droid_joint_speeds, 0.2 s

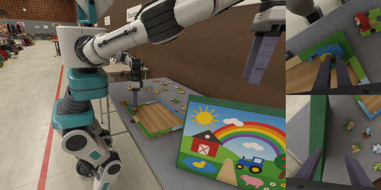R joints 129 62 -106 48 -89 115 -148, 436 -603 357, 1 0 -100, 75 66 1, 58. L joints 70 -2 -90 101 71 -94 81, 294 -90 41, 0 0 -100, 36 93 0, 12. Torso joints 323. Base. Camera -20 -818 458, 41 82 -40, 90 -43 4

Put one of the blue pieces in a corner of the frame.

[0.00, 0.00, 0.00, 0.00, 0.00, 0.00, 0.00, 0.55, -0.02, 0.01, -0.02, -0.03, -0.03, 0.03, -0.03, 1.00, 0.000, 0.000, 0.000, 0.00]
